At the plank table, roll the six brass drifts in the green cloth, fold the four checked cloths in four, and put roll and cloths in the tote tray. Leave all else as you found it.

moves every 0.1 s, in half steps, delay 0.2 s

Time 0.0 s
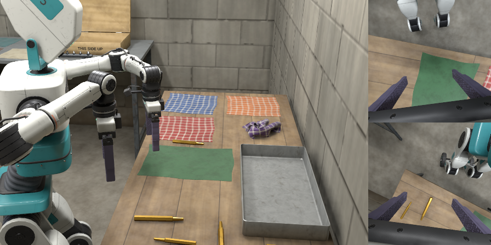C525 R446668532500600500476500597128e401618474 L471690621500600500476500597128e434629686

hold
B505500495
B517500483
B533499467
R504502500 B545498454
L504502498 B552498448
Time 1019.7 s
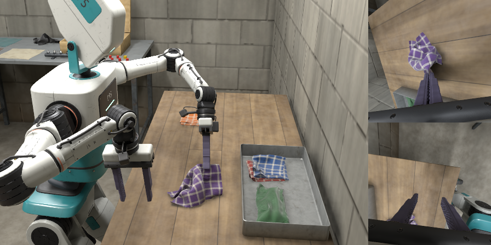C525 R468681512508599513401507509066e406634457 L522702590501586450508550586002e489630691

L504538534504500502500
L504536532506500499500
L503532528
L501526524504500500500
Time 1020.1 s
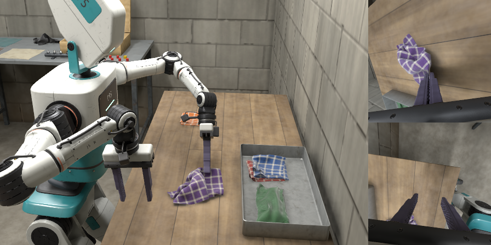C525 R468681512508599513401507509066e406634457 L523711599500587451508549587002e487635696

L502520520504500500500
L502514516
L501508510502500500500
hold
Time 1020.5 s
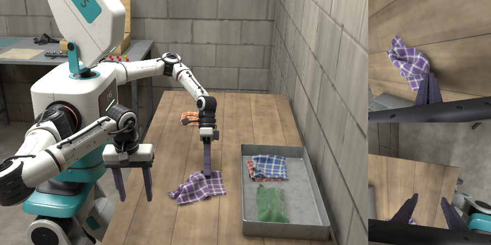C525 R468681512508599513401507509066e406634457 L523717604501589454508546588002e486637698

L500500500
hold
L500500502500500500520
L501500506506500499500
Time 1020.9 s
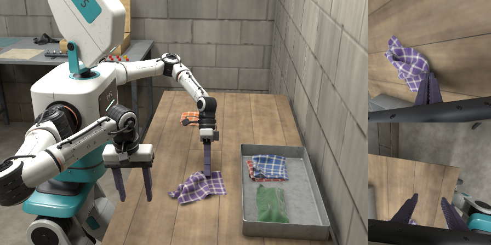C525 R468681512508599513401507509066e406634457 L523718606501589454508545589002e485637698

L501498512512500499500e507482489
L500496518516500498500e507478489
L501496522516500498500e505478491
L502494520518500500500
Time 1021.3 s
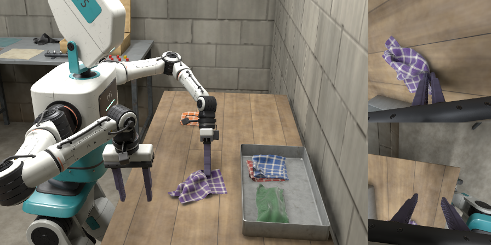C525 R468681512508599513401507509066e406634457 L524718608502592460509540591019e486635697

L502490518518500500500
L501492512
L500496504504500500500
hold
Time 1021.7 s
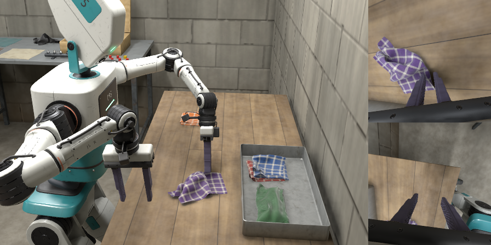C525 R468681512508599513401507509066e406633457 L524716612502596471509528596022e488631695

hold
R513502511500500500480 L500490504502504498524
R527506523 L501478510504510498500
R543510537 L504466514505518495500
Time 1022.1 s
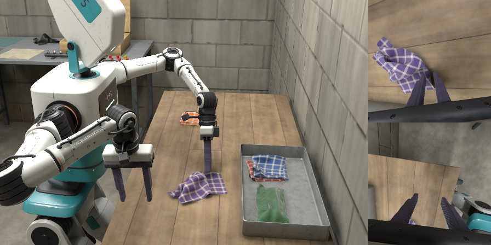C525 R469681512508599513401507509066e406633457 L524716612503596473509527596022e488630694

R556512548 L504460516507522495500
R563514555500498500500e593480519 L505466511507526493500
R565516561500496500500e596478527 L507476507505530491500
R566516563500494502500e594482533 L504484504503532492500
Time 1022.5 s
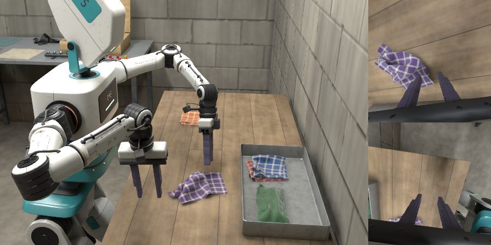C525 R479683521508599513401507509046e420631458 L525708615503597477524522595046e487627695

R566518565500492502500e596488543 L504488502501532494500
R566518565500492502500e588492546 L504490500501532494500e500496500
R566518567500494502500 L504490500501534492500e502492496
R566518567502494500500 L504492500503534492500
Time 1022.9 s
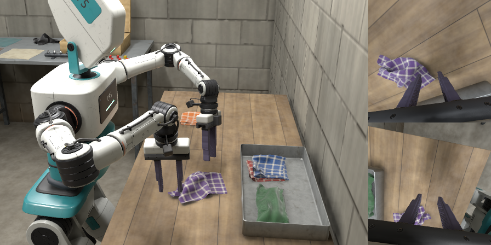C525 R494687535505599513400504504046e442627466 L526705616503597478547518586046e487626695

R566518565502492500500 L506494499501532492500
R566518565500492502500 L506496497501532492500
R566518565500492502500 L506496497501532492500
R564520565500492502500 L504498496501532492500
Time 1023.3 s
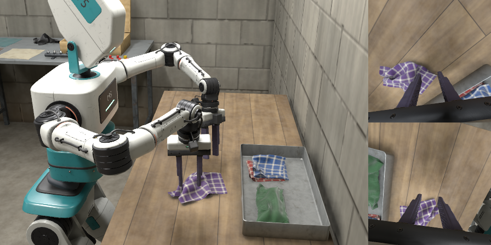C525 R508691550502599514400502498046e460627478 L527703616504597478569513571046e487625694

R562520563502494500500 L503500494501532492500
R554524562502494500500e542510570 L505502489501532494500
R545528559500494500500e536506570 L508504485502532496500
R538532554500494502500 L510510479500534496500
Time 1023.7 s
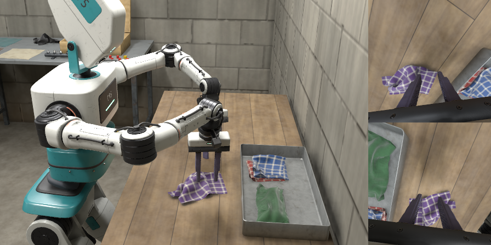C525 R522696564499599514400500493046e474629495 L528703614504597478585508552046e487626694

R532534551500496502500 L507516475500534496500e513506476
R528532547500496500500 L507518473500530496500
R523528542500496500500 L507516475500526496500
R518522534 L506514479500522498500
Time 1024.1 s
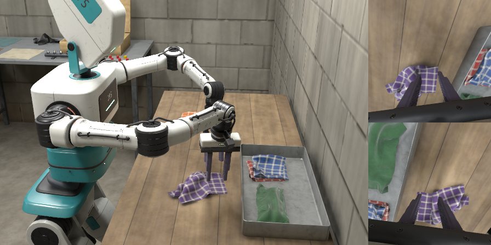C525 R529702575496599513401497489046e481632511 L529705610501597478595506531046e490627689

R513518527500498500500 L504510485500516498500
R508510513 L503506492500508498500
R502502504
hold
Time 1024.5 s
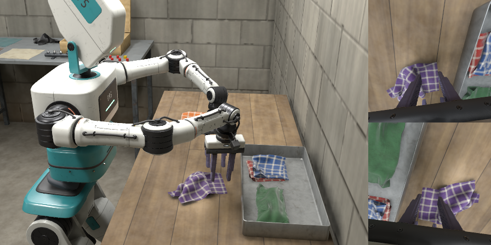C525 R534708583494599513401496486046e484636521 L531708606499597478599504514046e493630684

hold
hold
hold
R504516500500500500487
R506532499
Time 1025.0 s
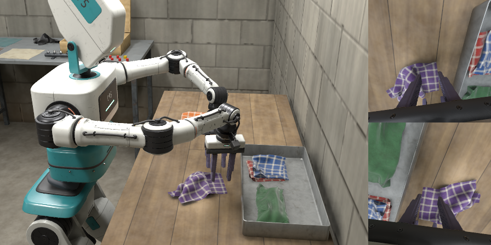C525 R534708583495599513401497487046e484636521 L531708605500597477599504513046e493630684

R504538502
R504534502502500498500
R504532502
R504530500500500498500
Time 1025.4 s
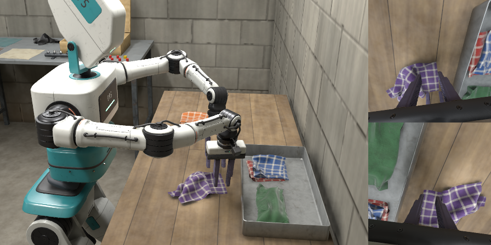C525 R535713583495599513401497486033e484639523 L531708605500597477599503514046e493630684

R504524500
R502516500
hold
hold
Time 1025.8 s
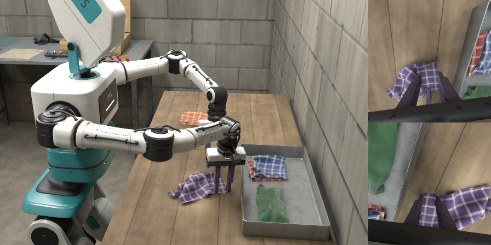C525 R536720583496599513401498486033e484643523 L531708605500597477599503514046e493630684

hold
R500504500500500500497
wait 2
R500504500500500500508
R500504500500500500497
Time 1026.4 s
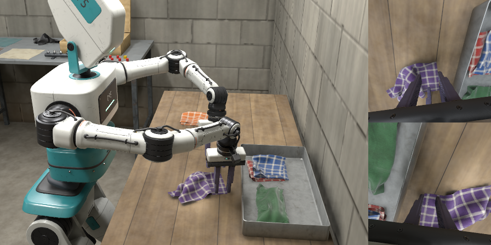C525 R536720583497599513401498486032e484643523 L531708605500597477599503514046e493630684

hold
hold
R500504500500500500508
hold
R500504500500500502497
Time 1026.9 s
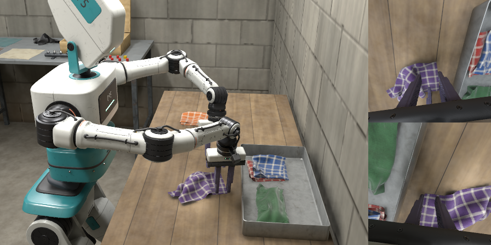C525 R536720583497599513401499487028e484643523 L531708605500597477599503514046e493630684

hold
hold
hold
hold
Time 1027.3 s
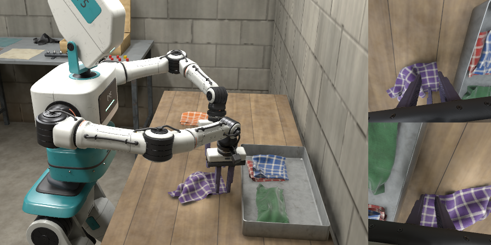C525 R536720583496599513401498487029e484643523 L531708605500597477599503514046e493630684

R498504498500500500497
hold
R500504498500500500497
hold
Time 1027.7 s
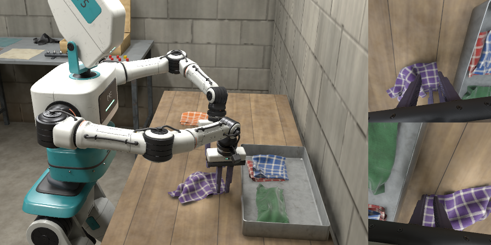C525 R536720583497599514401499487021e484643523 L531708605500597477599503514046e493630684

R500504500500500500497
hold
R498504500500500502497
hold
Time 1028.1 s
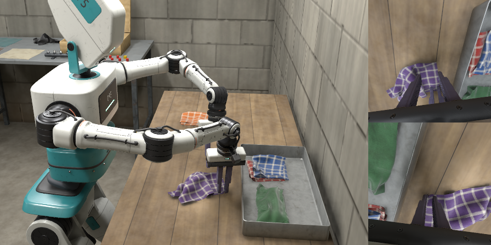C525 R536720583497599514401499487015e484643523 L531708605500597477599503514046e493630684

R500504500500500500497
hold
R498504498500500500497
L500500500
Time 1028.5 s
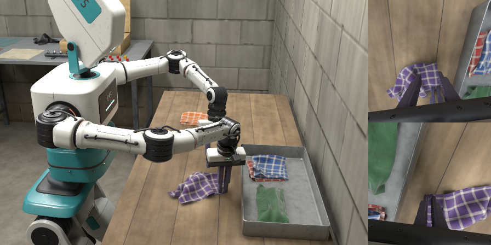C525 R536720583497599514401499487009e484643523 L531708605500597477599503514046e493630684

R500504498500500502497
hold
hold
R500504500498500500508
